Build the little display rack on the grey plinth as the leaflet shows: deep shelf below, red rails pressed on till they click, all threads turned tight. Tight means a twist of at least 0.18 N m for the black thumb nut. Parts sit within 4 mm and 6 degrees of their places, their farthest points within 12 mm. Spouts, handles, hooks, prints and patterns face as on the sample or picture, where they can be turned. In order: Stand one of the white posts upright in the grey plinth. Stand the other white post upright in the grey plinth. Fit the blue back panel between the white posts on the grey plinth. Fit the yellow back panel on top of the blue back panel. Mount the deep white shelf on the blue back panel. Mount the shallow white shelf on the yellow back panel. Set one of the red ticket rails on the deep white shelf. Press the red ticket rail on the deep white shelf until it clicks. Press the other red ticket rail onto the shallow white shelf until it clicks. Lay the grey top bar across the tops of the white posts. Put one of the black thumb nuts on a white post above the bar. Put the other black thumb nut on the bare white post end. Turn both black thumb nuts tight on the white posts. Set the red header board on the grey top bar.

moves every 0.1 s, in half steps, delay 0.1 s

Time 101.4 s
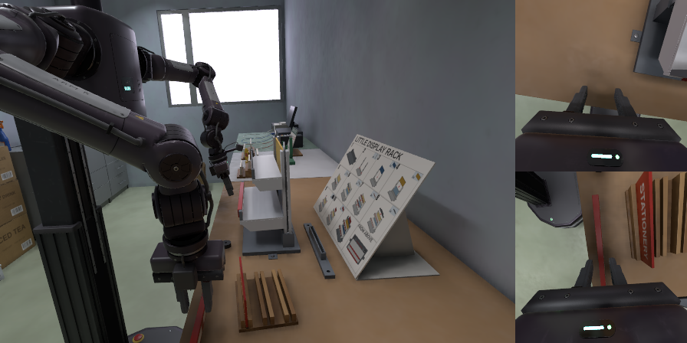C515 R472593355499599514600501502030e416482321 L474592508526597503511500401050e445480567

hold
R499504501
R499510501
R497520503
R497528503501500499500
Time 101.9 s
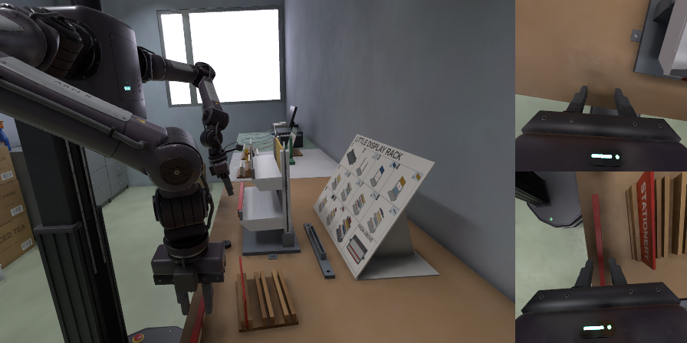C515 R472594355499599514600501502030e417483321 L474592508526597503511500401050e445480567

R496532502500500497500
R496530502
R497522503
R499514501
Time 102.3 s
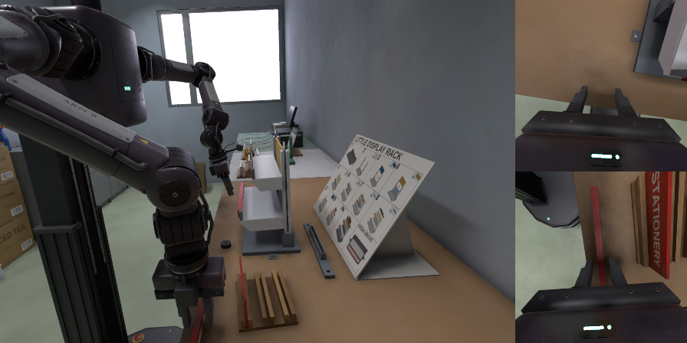C515 R471601356500599514600500502030e418485322 L474592508526597503511500401050e445480567

hold
hold
R497498503501500499470
hold
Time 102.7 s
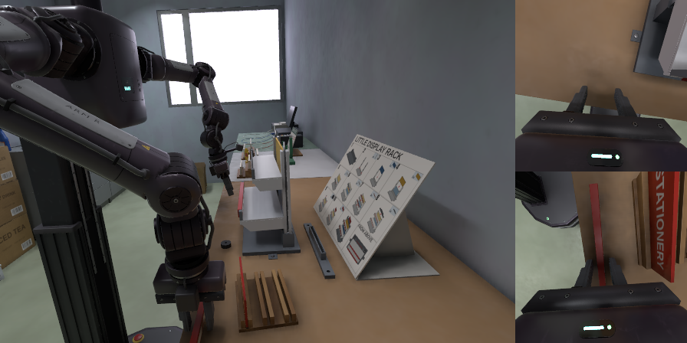C515 R472603356500599514600500502030e419486322 L474592508526597503511500401050e445480567

hold
hold
hold
hold
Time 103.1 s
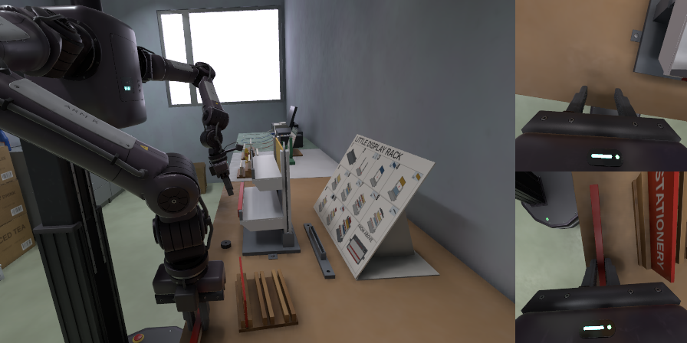C515 R471603356500599514600500502012e419486322 L474592508526597503511500401050e445480567

hold
hold
R499490501
R499478501
R500456508
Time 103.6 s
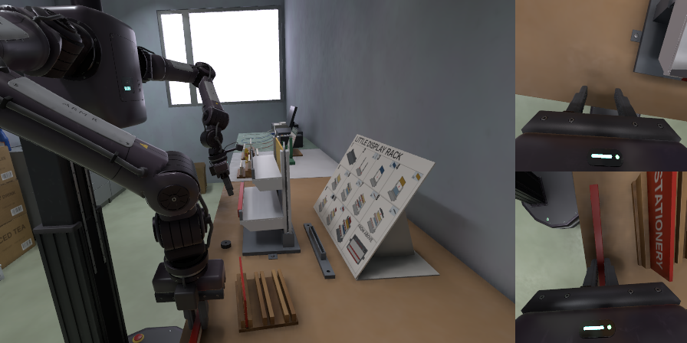C515 R471601356500599514600500502011e418486322 L474592508526597503511500401050e445480567

R505436521
R510424545
R513420570
R516420584e528500505
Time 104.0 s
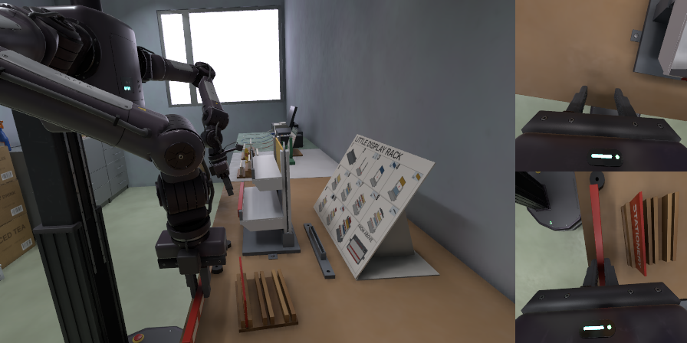C515 R473587363500599514600499501011e416482321 L474592508526597503511500401050e445480567

R516424590e543506510
R515428592499498499500e551514516
R514432593e561512520
R515432594e570510525
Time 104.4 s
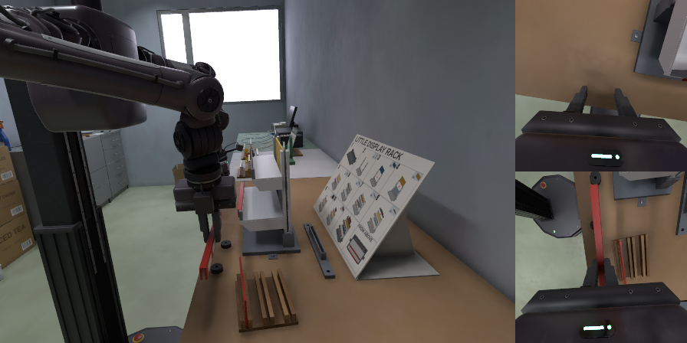C515 R477571383501599514600499502011e424483323 L474592508526597503511500401050e445480567

R517432596501500499500e581492533
R515434597e589468540
R515434597e593454553
R517434599e589438560
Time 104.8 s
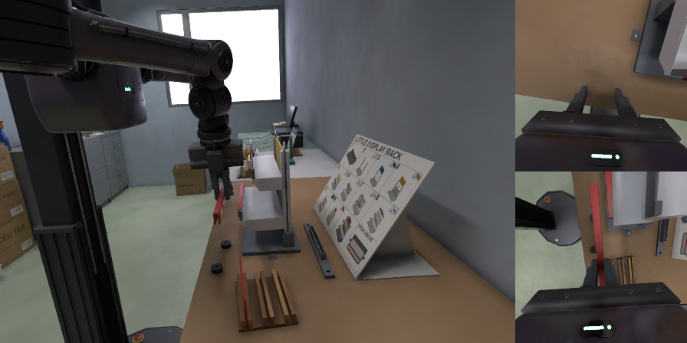C515 R481556404502599514600498502011e441481330 L474592508526597503511500401050e445480567

R518438597e581422566
R519440599e571410579
R521440600e560406590
R524446600e548414595
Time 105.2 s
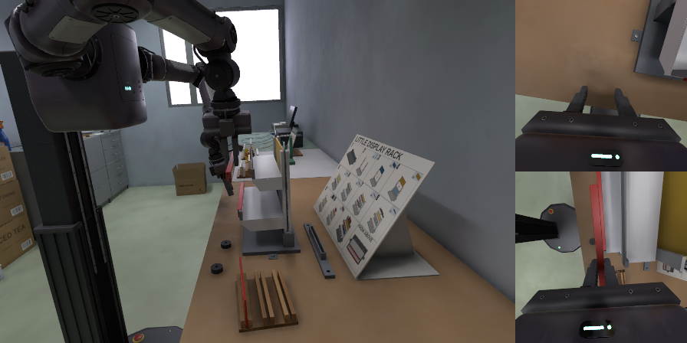C515 R486542426502599514600498502011e459464346 L474592508526597503511500401050e445480567

R528454598e541442594
R531468595e539476592
R530486587e533490587
R526510563e526506566
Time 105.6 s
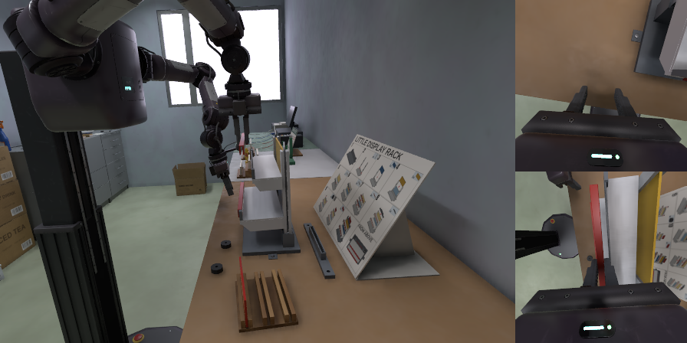C515 R493534448501599514600498502011e469450367 L474592508526597503511500401050e445480567

R516528535
R506536514
R500530500
R498516496
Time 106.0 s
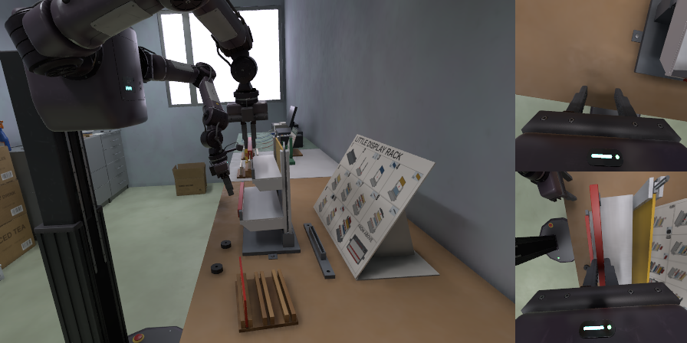C515 R496540456501599514600498502011e473453377 L474592508526597503511500401050e445480567

R497504497
hold
hold
hold
